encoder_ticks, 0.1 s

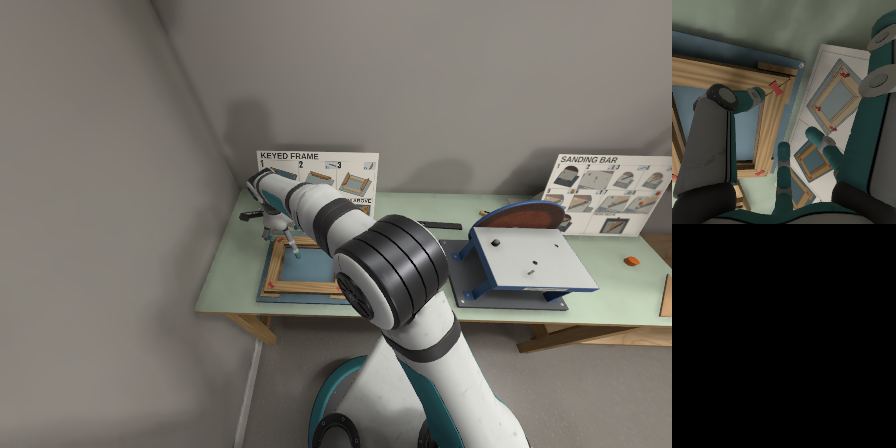R joints -76 42 76 -8 53 85, 247 658 99, 14 13 -98, 99 -9 13, 66, tips 0 -48 148, 112 -37 129, 22 30 146, -22 30 146, -111 -36 131. Torso joints 617. Base. Camera -1 237 734, 47 37 -80, 62 -78 0
1180,2522,2913,1962,2655,3016,66,0,-48,148,112,-37,129,22,30,146,-22,30,146,-111,-36,131,617,0,0,2048

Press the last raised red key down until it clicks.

1187,2398,3074,1979,2514,3009,79,0,-48,146,112,-37,129,28,39,146,-28,39,146,-114,-37,128,617,0,0,2048
